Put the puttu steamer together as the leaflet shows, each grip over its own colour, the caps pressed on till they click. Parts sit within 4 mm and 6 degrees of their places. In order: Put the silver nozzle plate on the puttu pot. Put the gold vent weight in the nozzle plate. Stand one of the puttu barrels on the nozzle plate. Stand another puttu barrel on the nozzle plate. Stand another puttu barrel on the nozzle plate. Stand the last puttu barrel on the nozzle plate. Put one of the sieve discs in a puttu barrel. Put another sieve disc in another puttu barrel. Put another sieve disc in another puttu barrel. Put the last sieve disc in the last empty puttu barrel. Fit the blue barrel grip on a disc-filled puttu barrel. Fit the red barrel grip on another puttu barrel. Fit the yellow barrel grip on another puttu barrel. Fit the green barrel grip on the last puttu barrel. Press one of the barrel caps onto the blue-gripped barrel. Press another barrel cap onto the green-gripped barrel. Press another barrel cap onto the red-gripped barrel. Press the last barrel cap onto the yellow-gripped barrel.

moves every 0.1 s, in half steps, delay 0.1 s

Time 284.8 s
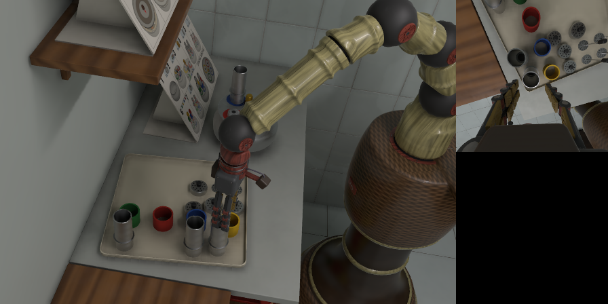C544 R518752447500600500540500592062e600631491

R497500505
hold
hold
R501496503
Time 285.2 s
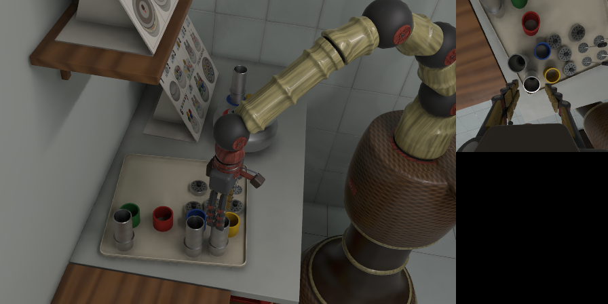C544 R516753448500600500541500591062e599632492

hold
hold
R502504501500500500497
R502512501
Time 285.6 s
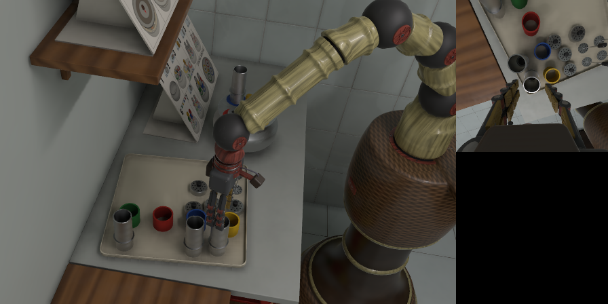C544 R516753448500600500541500591062e599632492

R502524501
R502530501
R502534501
R502530501499500502494
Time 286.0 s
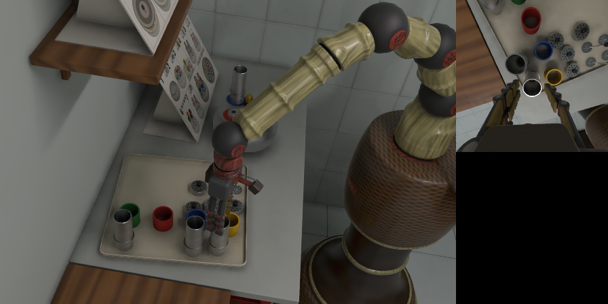C544 R516758448501600501541499591059e597634490

R503522502
R502514504
R502506504500500500500
hold
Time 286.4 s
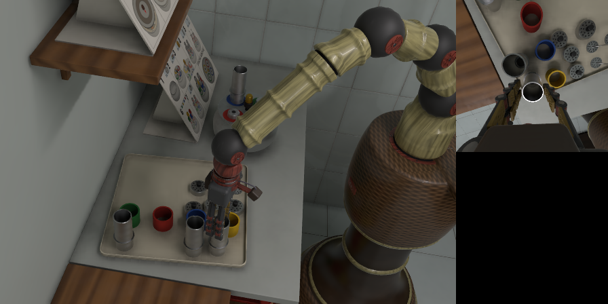C544 R516764448500600500541500591053e595637490

hold
R502496501500500500460
R502496501500500500460
R502496504500500500460
R502496504
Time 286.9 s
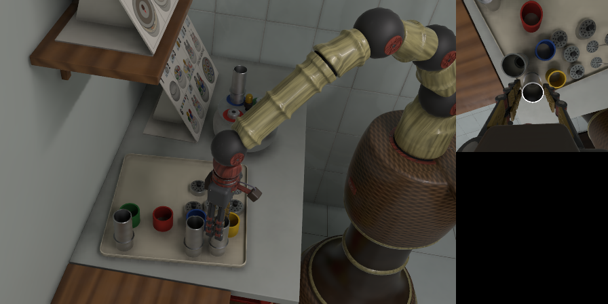C544 R516764448500600501541499591053e595637489

R502496504500500500460
R502496501500500500490
R502496501500500500490
R502496501500500500490
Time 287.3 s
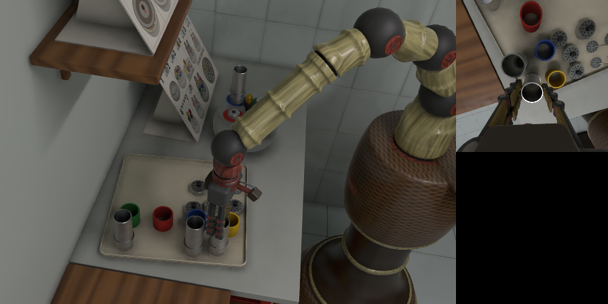C544 R516764448500600501541499591047e595637489

hold
hold
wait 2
R502482504499500502500
R502466504
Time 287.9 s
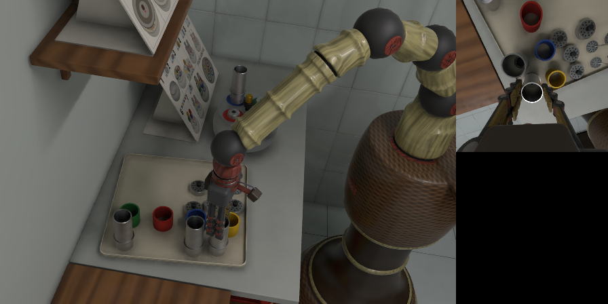C544 R516764448501600501541499591046e595637489

R502446504
R505436507
R510436519
R519444536
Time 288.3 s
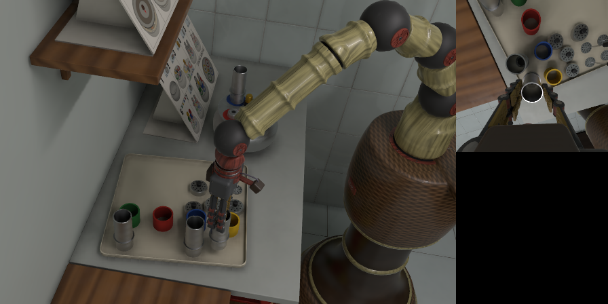C544 R516755448500600500541500591046e598632491

R530456556
R539462573
R545468586
R549466592
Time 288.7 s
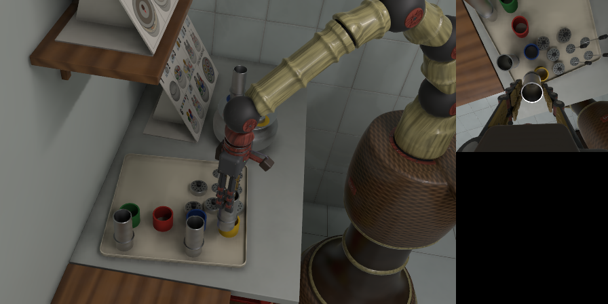C544 R522746459499600500541500591046e606623498

R552466594
R552466594501498498500
R551468596
R549468595
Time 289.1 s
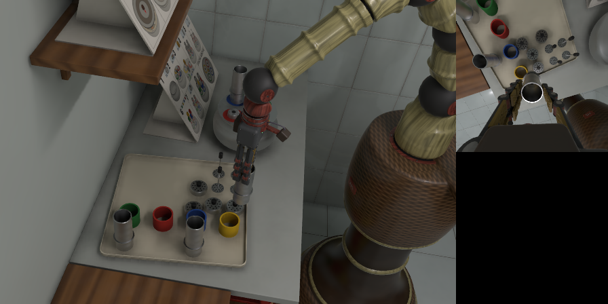C544 R532739478499600500540501592046e617613509

R549468595
R549468595
R547468598
R545468599
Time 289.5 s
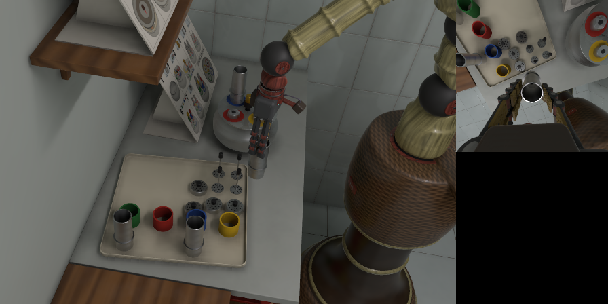C544 R541734496499600500540501592046e629606519

R539468601501498498500
R534470602
R527472605
R522476607
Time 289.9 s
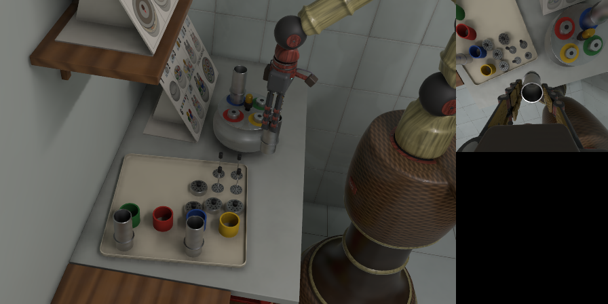C544 R551727519500600499539501592046e640601527

R515478610
R508478611
R499480610
R490486610502498501500
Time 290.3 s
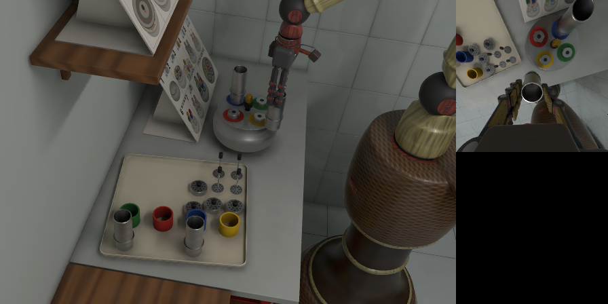C544 R554723542500600499539501592046e644600532

R486490609
R482492607
R485498595
R487504580
